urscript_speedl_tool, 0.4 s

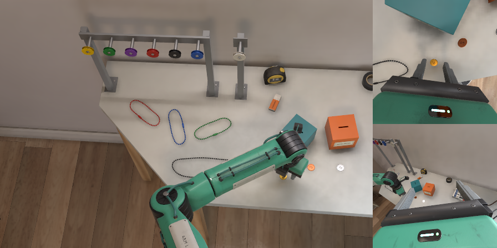R 514 1310 517, -41 40 82, 88 -6 47, 110. L 158 1640 576, 0 100 0, 85 0 -52, 45. Camera 1672, -8 91 41, 100 9 0

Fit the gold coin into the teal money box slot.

speedl(in_tool([0.000, 0.000, 0.000, 0.00, 0.00, 0.00]), a=5) # right
rq_move(0) # right
speedl(in_tool([-0.005, -0.002, 0.009, 0.00, 0.00, 0.00]), a=5) # left
rq_move(151) # left
